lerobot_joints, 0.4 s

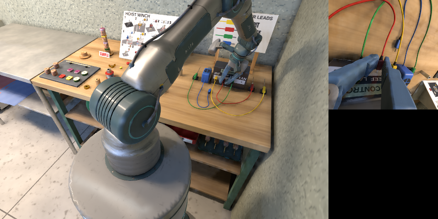R joints 30 59 72 20 56 -33, 633 -265 55, 5 29 -96, 16 94 30, 13. Torso joints 255. Base. Camera -261 -171 643, 71 18 -68, 23 -97 -2
{"j1.pos": 29.8, "j2.pos": 59.2, "j3.pos": 72.4, "j4.pos": 19.7, "j5.pos": 55.6, "j6.pos": -32.5, "grip.pos": 14, "t1.pos": 255.0, "forward.pos": 0.0, "left.pos": 0.0, "turn_left.pos": 0.0}

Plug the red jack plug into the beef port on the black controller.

{"j1.pos": 29.4, "j2.pos": 60.5, "j3.pos": 69.6, "j4.pos": 19.4, "j5.pos": 56.9, "j6.pos": -31.6, "grip.pos": 0, "t1.pos": 255.0, "forward.pos": -0.1, "left.pos": 0.0, "turn_left.pos": 0.0}
